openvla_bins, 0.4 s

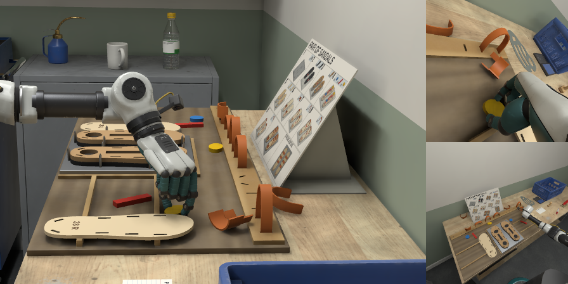R -68 119 1313, -3 96 28, 75 21 -63, 15, tips 15 26 124, 15 69 125, 6 43 64, -9 41 57, -21 40 52. Base. Camera 525, 3 -96 -29

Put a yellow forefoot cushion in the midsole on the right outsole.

121 94 166 128 107 122 4 127 121 130 127 134 129 128 129 128 127 130 127 128 128 128 128 128 128
